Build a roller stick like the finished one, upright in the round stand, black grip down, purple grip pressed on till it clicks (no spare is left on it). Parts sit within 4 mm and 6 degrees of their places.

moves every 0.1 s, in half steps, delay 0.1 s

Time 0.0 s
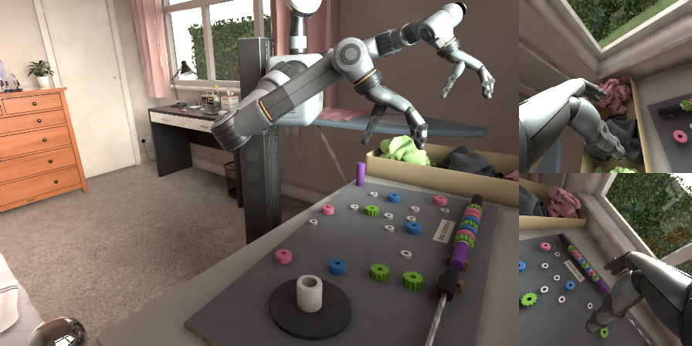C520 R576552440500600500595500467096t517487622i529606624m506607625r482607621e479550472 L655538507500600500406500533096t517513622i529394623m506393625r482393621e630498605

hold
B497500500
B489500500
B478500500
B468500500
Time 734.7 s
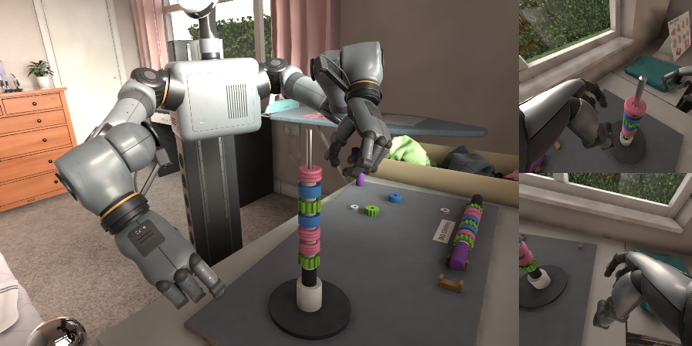C520 R475577349528591531560509420029t517514608i527578609m506544574r487540567e411547434 L537552386454588489458490590017t517478608i526431609m506456574r487460566e561544498

L573542571502466499500t500501500i500501500m500500501r500500501
L571542572502466499500t500499499i500503499m500500499r500500499
L572544569502466499500t500500501i500498501m500500501r500500501e537534575
L572544569502466499500
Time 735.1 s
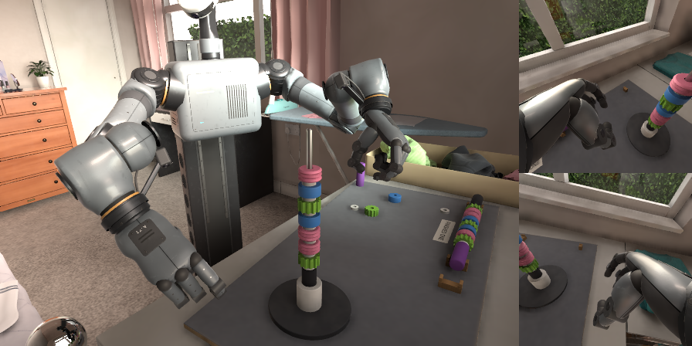C520 R475577349528591531560509420029t517514608i527578609m506544574r487540567e411548434 L555563403460588476434490574015t517476607i526432608m506456574r487460566e570554515

L572544569504466499500t500500501
L572544569504466499500
L572544569502466499500
L570544570502466499500
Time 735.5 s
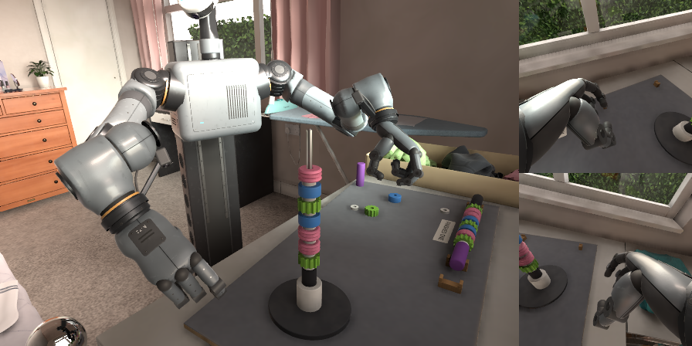C520 R475577349528591531560509420029t517514608i527578609m506544574r487540567e411548434 L570571416466589469419489557016t517476608i526431609m506456575r487459567e574560531

L570544570502466499500e510512569
L572544569502466499500
L571544567503466498500
L571544567503466498500
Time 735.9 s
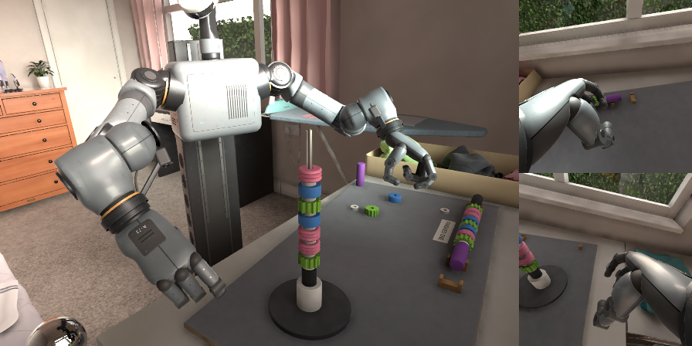C520 R476577349528591531560509420029t517514608i527578609m506544574r487540567e411548434 L586581431476589462406489534016t517476608i526431609m506456575r487459567e575563546

L572544569502466499500
L572544569502466499500
L571544567500466497500e495504548
L571544567502466496500
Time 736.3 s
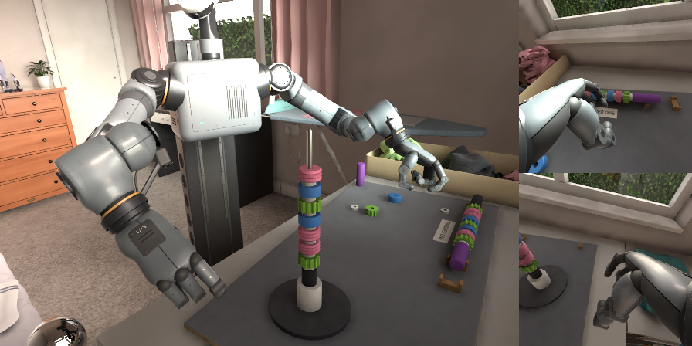C520 R475577349528591531560509420029t517514608i527578609m506544574r487540567e411548434 L604592448489590457401490505016t517476608i526431609m506456575r487459567e574565558

L571544567503466498500
L570542566502466499500
L568544567502466499500
L564540562502470499500e494502522
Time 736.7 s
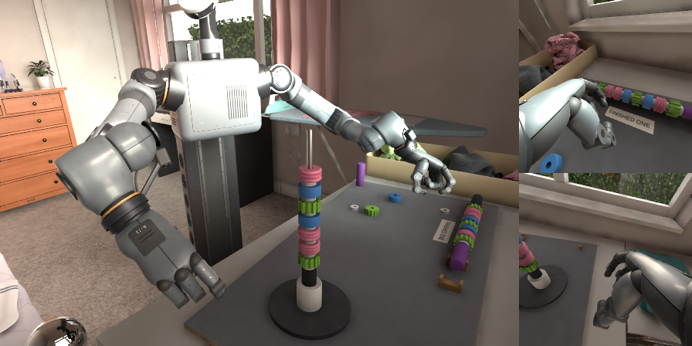C520 R475577349528591531560509420029t517514608i527578609m506544574r487540567e411548434 L618601461499590457402491482016t517476608i526431609m506456575r487459567e572567565

L548530547502478499500e496498515
L531518529502484499500e497500507
L513510515
hold
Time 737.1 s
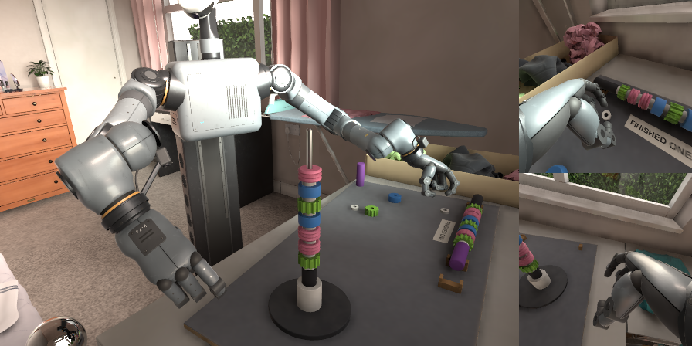C520 R476577349528591531560509420029t517514608i527578609m506544574r487540567e411548434 L626606469505591458405491470016t517476608i526431609m506456575r487459567e571567568

hold
hold
hold
L507510503
L515524504
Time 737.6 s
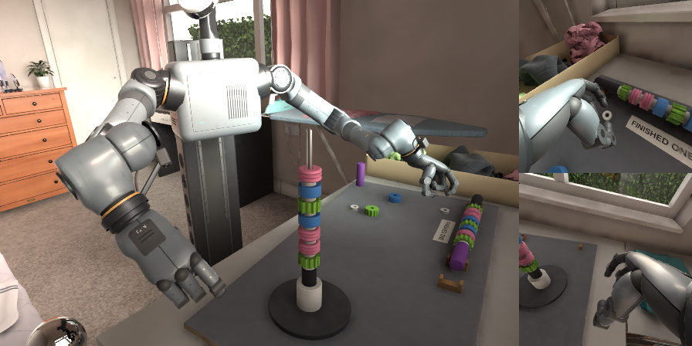C520 R475577349528591531560509420029t517514608i527578609m506544574r487540567e411548434 L627607469505591458405491470016t517476608i526431609m506456575r487459567e571567568

L525542507
L529552509
L520546508
L510532503499498498500t500497500i500503500
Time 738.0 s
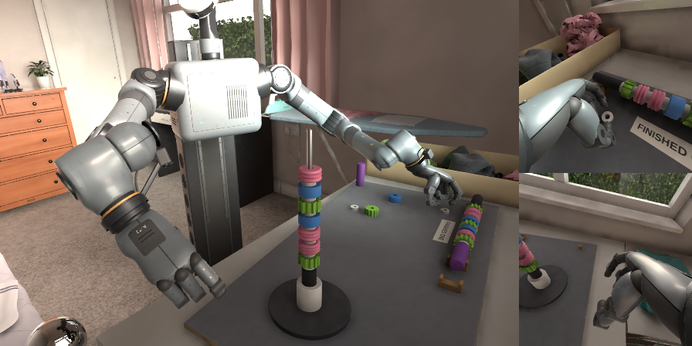C520 R476577349528591531560509420029t517514608i527578609m506544574r487540567e411548434 L632617470505591458405491470016t517476608i526431609m506456575r487459567e570569567

L501516502t500495500i500505500
L498504501500498500500
L500500500500496500500i500505500
Li500505500
